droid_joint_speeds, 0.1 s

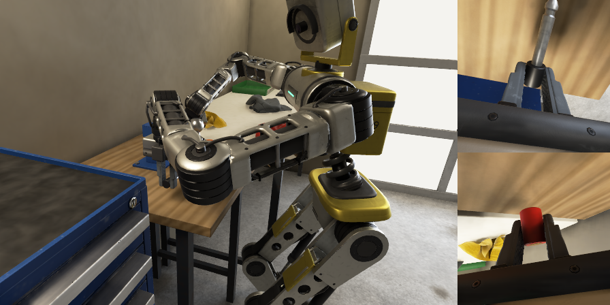R joints 102 54 -123 117 51 -96 134, 441 -364 53, 29 -64 -71, 92 40 1, 25. L joints 74 28 -74 102 77 -100 141, 427 85 61, 0 -1 -100, -94 34 -1, 22. Torso joints 338. Base. Camera 282 782 426, -1 -93 -37, -100 0 4

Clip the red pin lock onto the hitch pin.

[0.07, 0.40, 0.20, 0.22, -0.01, 0.38, 0.05, 1.00, 0.16, -0.41, 0.05, -0.50, -0.15, 0.11, -0.12, 1.00, 0.000, 0.000, 0.000, 0.00]
